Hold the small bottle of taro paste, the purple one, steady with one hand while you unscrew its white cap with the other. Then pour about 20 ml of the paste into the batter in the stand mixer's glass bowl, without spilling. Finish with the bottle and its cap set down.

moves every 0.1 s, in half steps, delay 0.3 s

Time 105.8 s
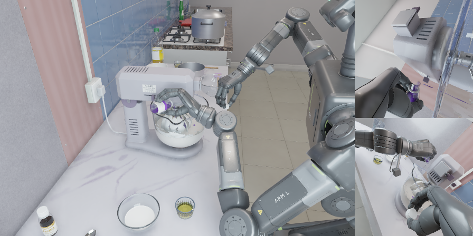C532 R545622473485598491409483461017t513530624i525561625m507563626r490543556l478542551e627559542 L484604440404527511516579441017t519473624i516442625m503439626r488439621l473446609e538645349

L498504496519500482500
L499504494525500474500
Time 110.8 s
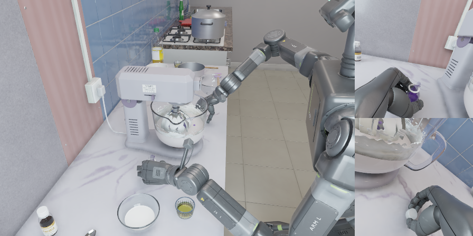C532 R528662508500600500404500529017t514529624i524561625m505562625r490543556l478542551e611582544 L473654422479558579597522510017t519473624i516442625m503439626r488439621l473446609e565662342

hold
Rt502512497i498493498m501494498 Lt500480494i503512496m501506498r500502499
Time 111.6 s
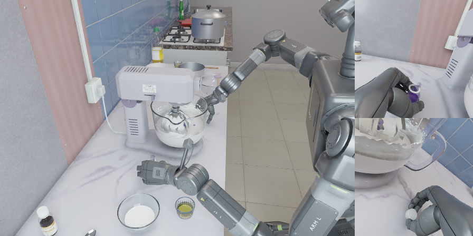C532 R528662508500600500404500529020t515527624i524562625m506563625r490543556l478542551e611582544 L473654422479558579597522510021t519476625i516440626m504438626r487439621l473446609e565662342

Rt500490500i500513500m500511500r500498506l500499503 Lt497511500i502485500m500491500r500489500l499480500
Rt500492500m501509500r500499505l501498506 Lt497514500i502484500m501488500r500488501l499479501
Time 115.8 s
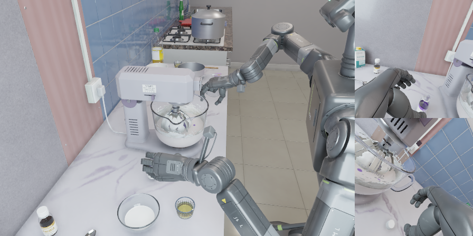C532 R533633503476594524408470526046t514516624i524577625m506577625r490540566l478539559e616574545 L485629400479558579597522510070t515496625i521411626m504411625r487410622l473412610e566654322

hold
hold
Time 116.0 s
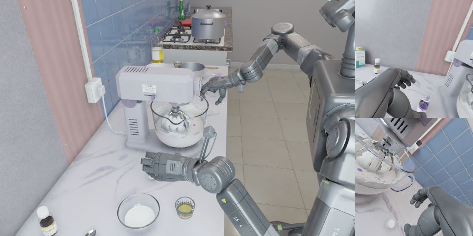C532 R534633503476594524408470526046t514516624i524577625m506577625r490540566l478539559e616574545 L485629400479558579597521510070t515496625i521411626m504411625r487410622l473412610e566654322

hold
hold
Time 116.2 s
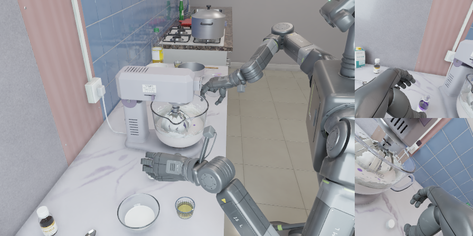C532 R534633503476594524408470526046t514516624i524577625m506577625r490540566l478539559e616574545 L485629400480558579597521510070t515496625i521411626m504411625r487410622l473412610e566654322

hold
hold
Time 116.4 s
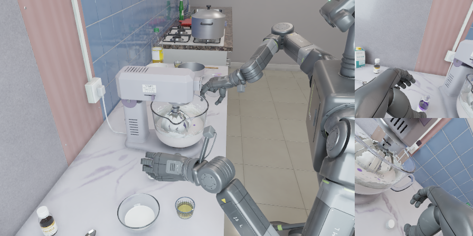C532 R533633503476594524408470526046t514516624i524577625m506577625r490540566l478539559e616574545 L485629400480558579597521510070t515496625i521411626m504411625r487410622l473412610e566654322

hold
hold
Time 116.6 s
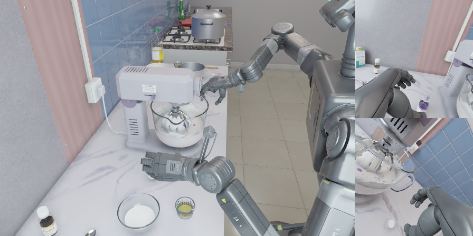C532 R533632503476594524408470526046t514516624i524577625m506577625r490540566l478539559e616574545 L485629400480558579597521510070t515496625i521411626m504411625r487410622l473412610e566654322

hold
hold
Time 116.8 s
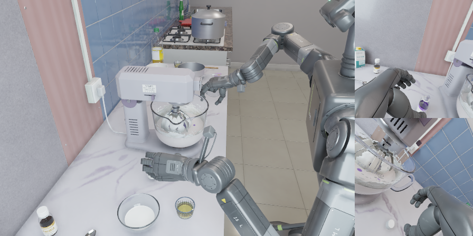C532 R533632503476594524408470526046t514516624i524577625m506577625r490540566l478539559e616574545 L485629400480558579597521510070t515496625i521411626m504411625r487410622l473412610e566654322

hold
hold
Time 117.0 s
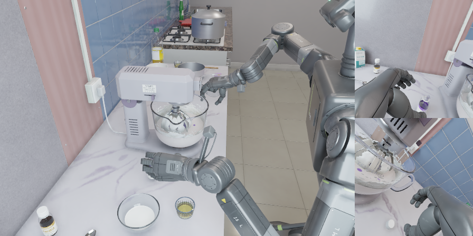C532 R533632503476594524408470526046t514516624i524577625m506577625r490540566l478539559e616574545 L485629400480558579597521510070t515496625i521411626m504411625r487410622l473412610e566654322

hold
hold
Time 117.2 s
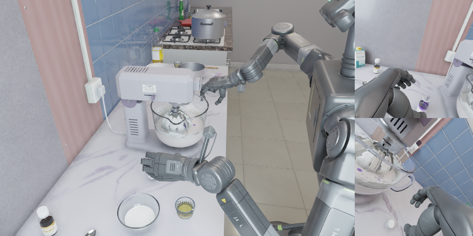C532 R533632503476594524408470526046t514516624i524577625m506577625r490540566l478539559e616574545 L485629400480558579597521510070t515496625i521411626m504411625r487410622l473412610e566654322

done
